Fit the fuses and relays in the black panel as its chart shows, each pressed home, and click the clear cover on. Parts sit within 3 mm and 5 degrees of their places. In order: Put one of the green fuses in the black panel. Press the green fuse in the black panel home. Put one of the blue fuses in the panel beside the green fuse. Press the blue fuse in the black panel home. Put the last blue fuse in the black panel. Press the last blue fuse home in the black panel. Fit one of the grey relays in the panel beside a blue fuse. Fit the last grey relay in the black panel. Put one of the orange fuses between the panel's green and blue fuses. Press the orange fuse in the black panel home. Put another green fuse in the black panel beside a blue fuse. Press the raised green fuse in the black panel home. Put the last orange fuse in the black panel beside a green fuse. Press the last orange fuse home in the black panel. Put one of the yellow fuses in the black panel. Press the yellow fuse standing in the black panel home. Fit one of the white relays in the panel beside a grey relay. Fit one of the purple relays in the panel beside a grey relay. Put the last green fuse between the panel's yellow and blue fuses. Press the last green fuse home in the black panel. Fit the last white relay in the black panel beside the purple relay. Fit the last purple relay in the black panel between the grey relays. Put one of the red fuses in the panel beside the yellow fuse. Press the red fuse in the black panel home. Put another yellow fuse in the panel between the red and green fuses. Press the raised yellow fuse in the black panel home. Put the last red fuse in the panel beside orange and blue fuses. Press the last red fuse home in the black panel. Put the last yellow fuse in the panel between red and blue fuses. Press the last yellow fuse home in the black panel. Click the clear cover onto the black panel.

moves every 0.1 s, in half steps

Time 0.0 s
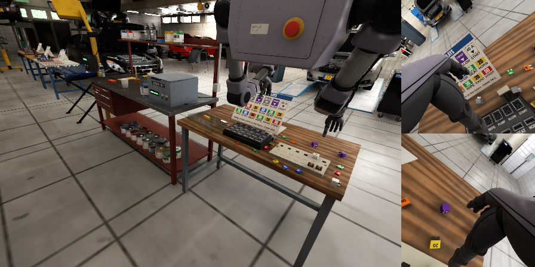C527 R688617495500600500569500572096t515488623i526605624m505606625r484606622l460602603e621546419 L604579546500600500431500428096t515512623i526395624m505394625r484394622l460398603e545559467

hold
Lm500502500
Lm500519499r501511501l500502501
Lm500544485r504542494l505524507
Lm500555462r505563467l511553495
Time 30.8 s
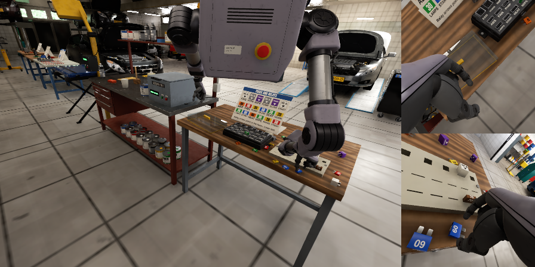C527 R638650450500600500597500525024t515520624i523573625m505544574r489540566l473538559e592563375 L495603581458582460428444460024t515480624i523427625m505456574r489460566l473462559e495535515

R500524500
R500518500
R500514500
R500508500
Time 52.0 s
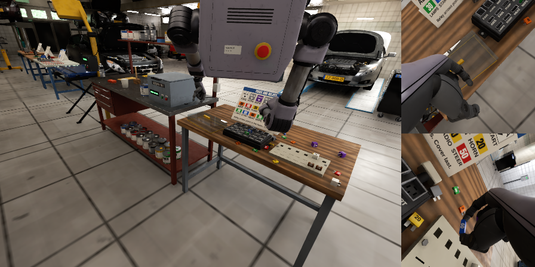C527 R636628518524592469561510578011t513529623i522566625m505545563r488543555l472540551e587577436 L495603581458582460428444460024t515480624i523427625m505456574r489460566l473462559e495535515

R507484503497490560500
R506488497503486557500
R506490491507482556500
R505492485511478555500
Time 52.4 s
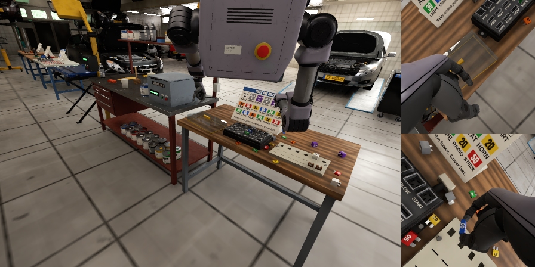C527 R636626517487595470543533584011t513529623i522566625m505545563r488543555l472540551e606576434 L495603581458582460428444460024t515480624i523427625m505456574r489460566l473462559e495535515

R502494479514476552500
R500498478515474548500
R501502475519472547500
R502504477523472546500
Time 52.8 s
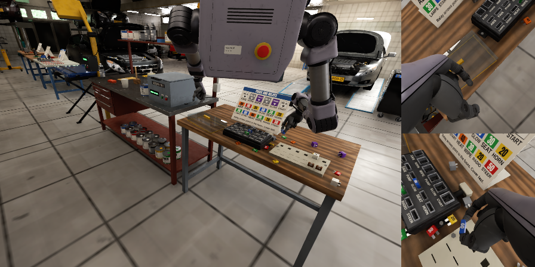C527 R634625513459588475512533594011t513529623i522566625m505545563r488543555l472540551e627570425 L495603581458582460428444460024t515480624i523427625m505456574r489460566l473462559e495535515

R502510479522478539500
R501514485517486527500
R502510491509494515500
R504504497503498506500
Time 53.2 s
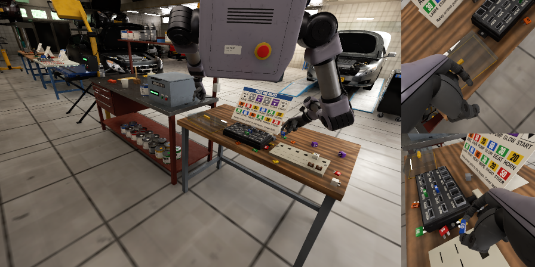C527 R634626510444580479494521597011t513529623i522566625m505545563r488543555l472540551e636565422 L495603581458582460428444460024t515480624i523427625m505456574r489460566l473462559e495535515

Rt506522493i498478492
Rt506513496i499486496m500501499
Rt505510498i499490498
hold
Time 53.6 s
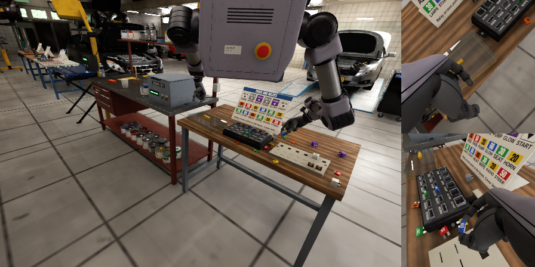C527 R634626510444580479493521598012t516528624i522567625m505545562r488543555l472540551e636565423 L495603581458582460428444460024t515480624i523427625m505456574r489460566l473462559e495535515

Ri499489497
R500502498m500500501
hold
hold
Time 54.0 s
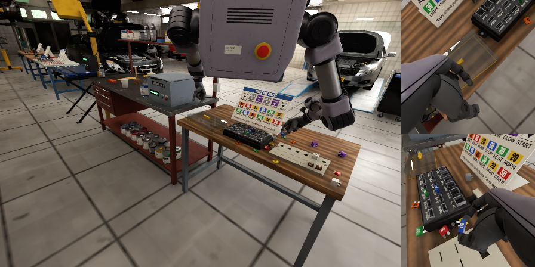C527 R634627510444580479494521598013t516528624i522566625m505546563r488543555l472540551e636565422 L495603581458582460428444460024t515480624i523427625m505456574r489460566l473462559e495535515

hold
B500500503
Rt501511497 B500500512
B500500525
B500500539
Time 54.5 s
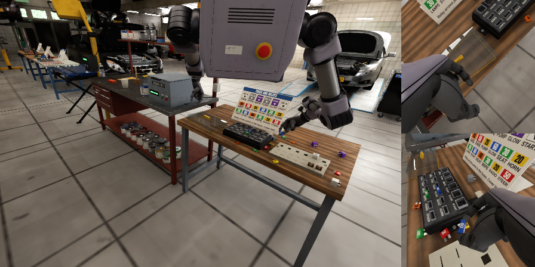C527 R631627514445580477490521597013t515528624i522566625m505546563r488543555l472540551e636565426 L489603579460582458429444458024t515480624i523427625m505456574r489460566l473462559e491535514

B500500551
R500500500 B500500560
B500500566
B500500572
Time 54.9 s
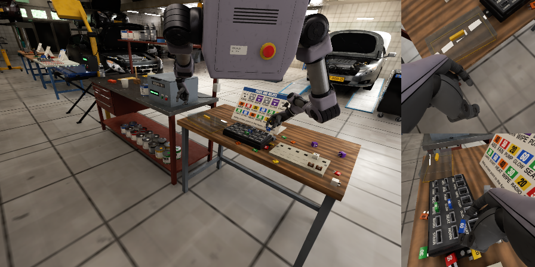C527 R613627529450580467473521594013t515528624i522566625m505546563r488543555l472540551e634565444 L462603569468582452438444446024t515480624i523427625m505456574r489460566l473462559e476535505

B500500574
B500500573
B500501571
B500501565
